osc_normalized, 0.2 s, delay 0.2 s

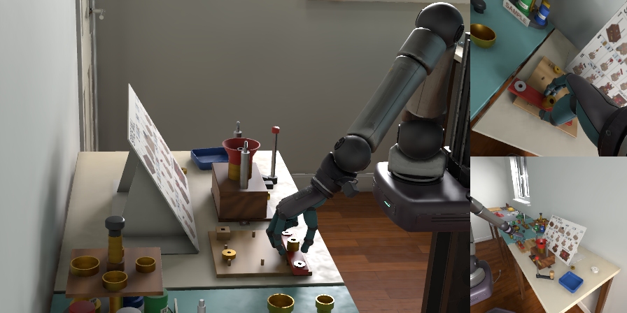R 438 316 35, 1 1 -100, 100 1 2, 35, tips 15 21 124, 24 71 125, 6 71 125, -11 42 56, -22 41 51. Base. Camera 776 1777 801, -13 -93 -35, -99 12 4

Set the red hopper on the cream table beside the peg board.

[0.002, -0.018, 0.151, 0.000, 0.000, 0.000, -1.00, 0.000, -0.014, 0.001, 0.000, 0.006, 0.002, 0.001, 0.024, 0.002, 0.000, 0.000, 0.000, 0.000, 0.000, 0.000, 0.000, 0.000, 0.000]
